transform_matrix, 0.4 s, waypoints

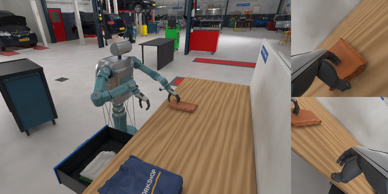R 493 -256 933, 0 0 -100, 100 0 0, 36, tips 15 21 125, 21 72 125, 4 73 125. L 617 118 836, 6 0 -100, -100 -1 -6, 70, tips 15 -5 124, 21 -89 125, 4 -89 125. Base. Camera 1076 -1270 1623, -44 78 -45, 88 48 -3
right matrix: 0.002 1.000 0.002 0.493 1.000 -0.002 0.003 -0.256 0.003 0.002 -1.000 0.933; gripper: 0.036; thumb: 0.015 0.021 0.125; index: 0.021 0.072 0.125; middle: 0.004 0.073 0.125
left matrix: 0.011 -0.998 0.065 0.617 -1.000 -0.011 0.003 0.118 -0.003 -0.065 -0.998 0.836; gripper: 0.070; thumb: 0.015 -0.005 0.124; index: 0.021 -0.089 0.125; middle: 0.004 -0.089 0.125
base: 0.000 0.000 0.000

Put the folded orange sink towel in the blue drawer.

right thumb: 0.015 0.021 0.124
left matrix: 0.020 -0.997 0.074 0.617 -1.000 -0.020 0.001 0.119 0.000 -0.074 -0.997 0.827; thumb: 0.015 -0.004 0.124
